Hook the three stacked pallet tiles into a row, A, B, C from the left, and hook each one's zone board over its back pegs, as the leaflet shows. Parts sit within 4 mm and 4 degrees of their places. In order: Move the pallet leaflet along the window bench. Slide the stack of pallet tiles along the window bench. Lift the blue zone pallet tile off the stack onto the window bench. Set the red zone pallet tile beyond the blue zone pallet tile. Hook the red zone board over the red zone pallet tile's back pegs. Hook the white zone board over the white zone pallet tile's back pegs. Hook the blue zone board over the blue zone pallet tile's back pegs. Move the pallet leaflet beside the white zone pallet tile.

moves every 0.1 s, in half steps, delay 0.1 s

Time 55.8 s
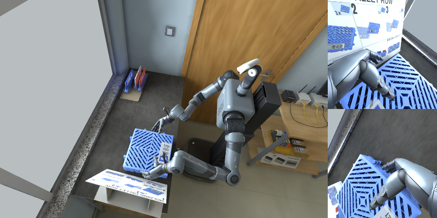C552 R512773406455538419466576555096t517487622i529605624m506607625r482607621e602767491 L501767343459565564557463573096t517513622i529394623m506393625r482393621e622755326

R500510500502498500500 L485506502514484479500
R500512498502498500500e498498508 L491522504507490487500
R500514498 L497538505503496495500
R500514498 L500548506
R500516498 L502550507
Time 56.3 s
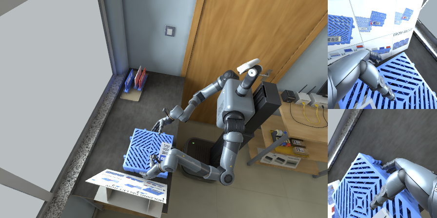C552 R512776406457539419464575555096t517487622i529605624m506607625r482607621e601766492 L497772344462565566541448575096t517513622i529394623m506393625r482393621e614755326

R500516498 L502550507
R499514496 L502544509e509508506
R498510491 L501528511
R497502487 L503510513
R499498489 L503502519
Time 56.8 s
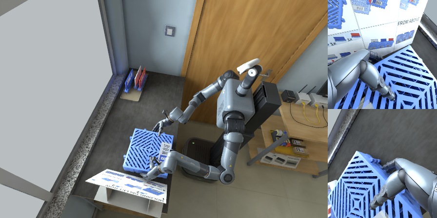C552 R512780404457539419464575555096t517487622i529605624m506607625r482607621e602767491 L498784346462565566541448575096t517513622i529394623m506393625r482393621e617758329

R501498496 L505500528
R503500519m500498501 L507500545
R508500543m500497501r500499500 L511502564m500504501
R511498556e519512546 L512502575i500504502m500506502r500505502
R512498552m500496501 L511502573m500507502
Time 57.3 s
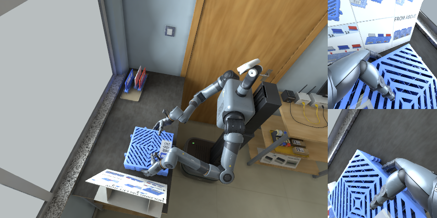C552 R512780408456540420464574557096t517487622i529607623m506610624r482608621e604768493 L500784354461565565541449576096t517513622i529391622m506388623r482389620e617760330

R507500531m500495501 L506502549i499506502m500508502r501506502
Ri500499500r500498500 Lm500509502r501507502
Rm500494501 Li499506502m500509502
Lm500509502r501507502
R501498494m500494502r500498501 L501500515i499506502m500509502
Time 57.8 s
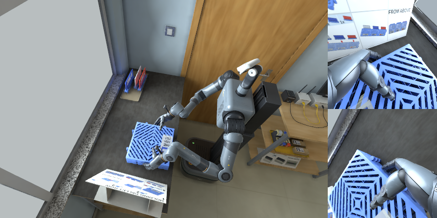C552 R514780417456540420464574557096t517487622i529606623m506609624r482607620e606769500 L501784362461566564541450576096t517513622i529392623m506390624r482391621e617762332

R505498512m500494502 L503500530m500509502r501507502
R509498529m500493502 L506500541i499506502m500510502
R509498531496496501500 L503500528i499507502
R505498520 L499496504i499507502
R503492511m500494501r500500501 L497482487i499506501e497488489
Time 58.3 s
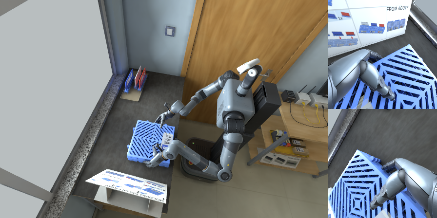C552 R515780423456540420464574557096t517487622i529605624m506607625r482606621e609770504 L502784367461566565541449576096t517513622i529396624m506394625r482395622e617763333

R502484507r500501500 L497464481i499505501m500504500r500501500
R503476505m500498500e492494508 L497446479i500497500m500499500r500496499
R501474502 L497438479i501493499m500494499
R499476498m500503499 L499442479498502501500i501493498m500493499r500496499
R498480493m500504499 L501452480494504507500
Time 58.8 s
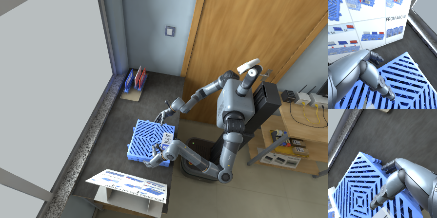C552 R515775425456539419463575555096t517487622i529602625m506602626r482607621e609770506 L501773362462565566541448575096t517513622i529398625m506398626r482395622e615759330

R497486487m500504499 L506472477492510515500
R497494479 L510488476489516520500
R496500466i500505498 L513498474484518525500
R494500457 L513500472483520527500
R491500452i501506498 L515498471485520527500
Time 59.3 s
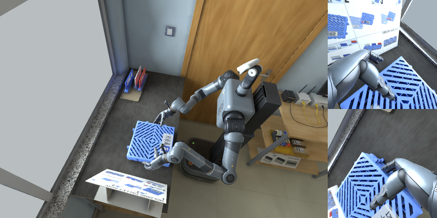C552 R515773420457539419463575555096t517487622i529603624m506607624r482607621e606769502 L502767356459565564556462574096t517513622i529398625m506393625r482393621e621758328

R491500452e480488472 L515498471485520527500
R493500455i500503499m500500501 L515500471483520527500
R493500455 L513500472483520527500
R493500455i500498501m500499501 L513498472485520527500
R492500457 L513498472485518527500
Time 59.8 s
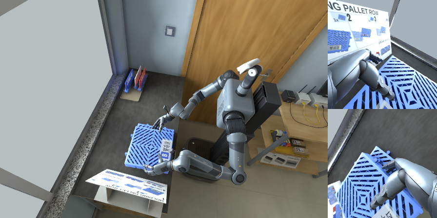C552 R513772408457539419463575555096t517487622i529608623m506608625r482607621e601766494 L506766348455564562575490565096t517513622i529398625m506393625r482393621e635757328

R495500472 L512500478489514520500
R499496489 L508502485493510513500
R502486507499502498500m500499500 L503504495496506507500
R505476514497502495500 L500508500
R507474512498502493500e494496507 L500510502
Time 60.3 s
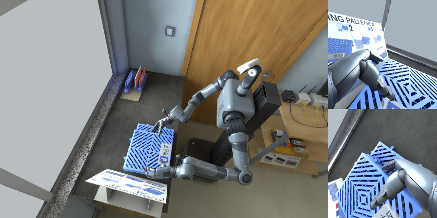C552 R512771402457539419464575555096t517487622i529606623m506607625r482607621e599764489 L509766343452562561583509555096t517513622i529398625m506393625r482393621e642753327

R507476506498502493500 L500510502e502500500
R503484503m500501500 L500508502e500498498
hold
R500498500
hold
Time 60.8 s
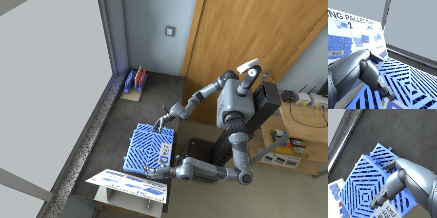C552 R513766404457539419468578554096t517487622i529606623m506607625r482607621e598764489 L508769343452562562583509555096t517513622i529398625m506393625r482393621e642754327

hold
hold
R500502500498502500500 L504514501498498500500
R498502500 L505528503
R497502495496502501500e498498501 L506534508500496502500
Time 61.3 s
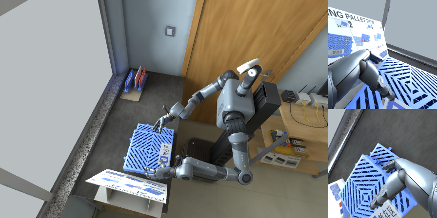C552 R513767404457539419469578554096t517487622i529606623m506607625r482607621e598764489 L509771343451563561582510556096t517513622i529398625m506393625r482393621e642754327

R496502491496504501500e491492504 L505530514
R497502487e487488503 L506518518500498502500
R498500483e486486499 L503506519
R498498485e489490495 L502500515
R497498487m500499500 L503500513
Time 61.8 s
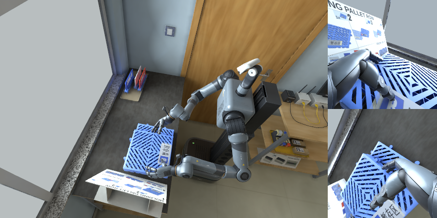C552 R512767401455538419469579553096t517487622i529606623m506609625r482608621e596762489 L510776347449562559581511558096t517513622i529398625m506393625r482390620e644759333

Rm500497500 L501500511
R500500492 Lr501507502
Rm500496501r500497501 Lr501509503
Rm500495501 L499500506500502500500r501510503
Lr501511503
R501498494m500494501r500496501 L500498506r501512504
R501486494 L500488506r501513504
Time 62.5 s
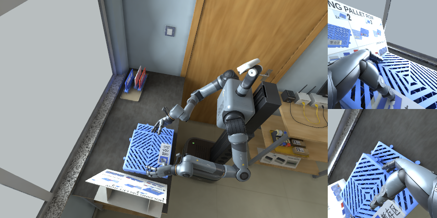C552 R512767400455539419470578554096t517487622i529606623m506609624r482609621e595761489 L510776347449563559581511558096t517514622i529398625m506393625r482388619e644760334

R501476496m500494502 L501476511r501513504
R505470514498498501500m500493502r500496501 L503472530r501513504
R509472537500500500500r500495501 L507476553r501514504
R515484564500500500500m500492502e514512543 L513484581
R517492580500500500500m500491502r501495502e523518557 L514494602t500499501r501513503
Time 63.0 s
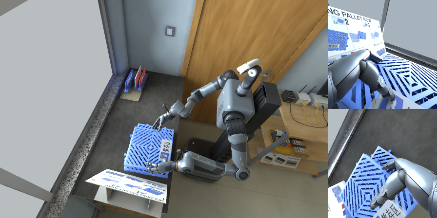C552 R513762407455541421471577556096t517487622i529606623m506610624r482608620e595761491 L511771354449563558580511558096t517514622i529398625m506393625r482391621e644762335

R517496589502502500500e529518559 L516498611r501513503
R517498589502502500500r501494502e531516557 L516498611r501514503
R518498587502500500500m500490502e534514556 L516498611
R518498587502500499500e536514554 L516500611
R518498587502502499500r501494502e538510553 L516500611t499500500
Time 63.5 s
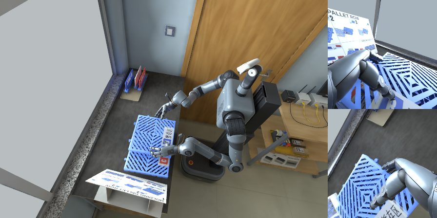C552 R517762433453545424473574561096t517487622i529606623m506609624r482608621e602765507 L515771380449563558580511559096t517513622i529398625m506393625r482392621e644772351

R518498587m500490502e541508551 L515500613r501514503
R518496587500500500500r501494502e543506552 L518498612e494518550
R518498587502500500500m500489502r501493502e542504547 L518498612e487512526
R516498584502502500500e542500546 L516500611e478508507
R516498584502502500500 L516502611e473508510
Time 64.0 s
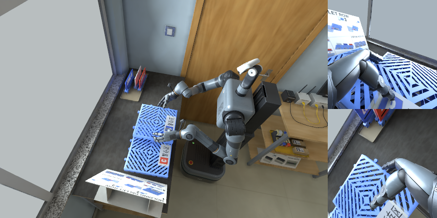C552 R521763460451550428475571566096t517487622i529606623m506609624r482608621e612766522 L519770407448563558580511559096t517513622i529398625m506393625r482392621e643778365

R516498584502500500500 L517502613r501515503e466510512
R516500584500500498500m500488502 L518502612e460510513
R514508578500500498500r501492502 L516510603e456508503
R512516567500500500500 L514518592e465506510
R511530554500500500500m500488502 L513532580502508500500r502516504e475504510
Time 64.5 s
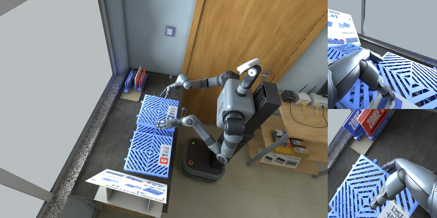C552 R525764485450554433478567571096t517487622i529606623m506608624r482607621e624764533 L523772433448563558580511559096t517513622i529398625m506393625r482392620e634780368

R510538544500500502500m500488502 L511538571e472502497
R505534528498500501500 L509536556r502517504e477502494
R502526515 L507528539e489502503
R501514502m500487502 L506516526r502518504e497502503
R500504492496498501500 Lr502519504
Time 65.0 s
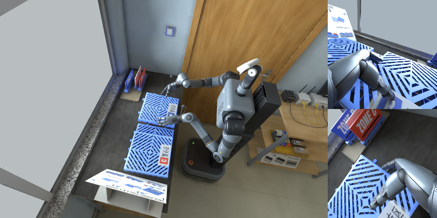C552 R526773497449556435479565573096t517487622i529606623m506608624r482607621e635764538 L525780445449564558581511558096t517513622i529398625m506393625r482391620e629781370

hold
Rm500487503
Lr502520504
R498508485492498500500 L502504509500504500500
R498516485490498500500m500486502 L502508509499504498500r502521504
